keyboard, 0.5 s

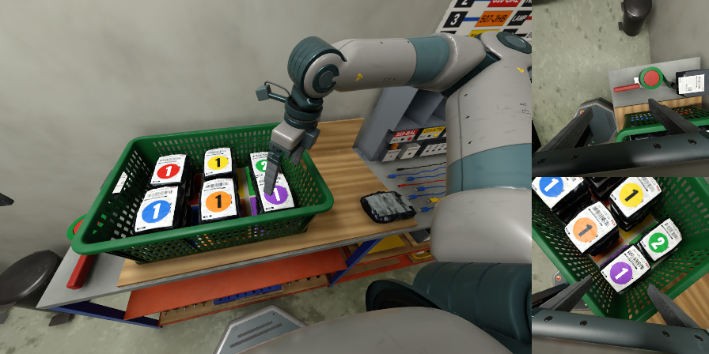R 47 338 339, -12 99 8, 57 0 82, 128. L -535 299 152, 0 100 0, -20 0 98, 128. Base. Head -18 46. Camera 594, 0 72 70, 100 0 0

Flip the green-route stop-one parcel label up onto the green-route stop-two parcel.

R> d120 f3 w13 k1 q14 l2
